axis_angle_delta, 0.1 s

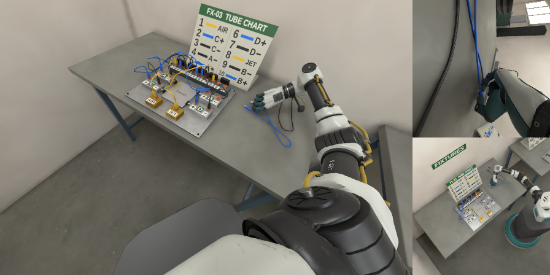R 486 -526 9, 69 22 -68, -30 95 0, 1, tips 18 34 106, 20 57 107, 7 44 65, -10 41 58, -22 40 53. Base. Head -27 48. Camera 142 -42 486, 46 -30 -84, -45 -89 7

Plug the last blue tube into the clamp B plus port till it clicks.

position: 0.0 0.0 1.7; rotation: 0.22 -0.64 0.74 0.2; gripper: 0.0; thumb: 0.1 0.6 -0.4; index: -0.1 -0.5 -0.3; middle: 0.0 0.1 -0.3; ring: 0.0 0.1 -0.2; little: 0.0 0.1 -0.2
base: 0.0 0.0 0.0
